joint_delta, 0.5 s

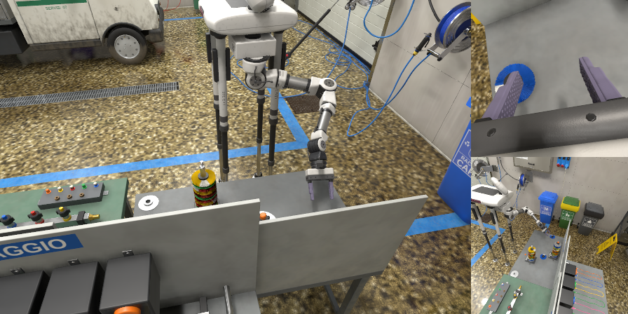R joints -75 83 108 107 -38 -32 129, 840 138 136, 78 -13 -62, -17 -99 0, 72. Torso joints 669. Base. Camera 1588 -380 1079, -75 15 -65, 21 98 -2

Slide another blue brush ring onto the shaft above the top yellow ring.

R523438499354539514478500 B500500500
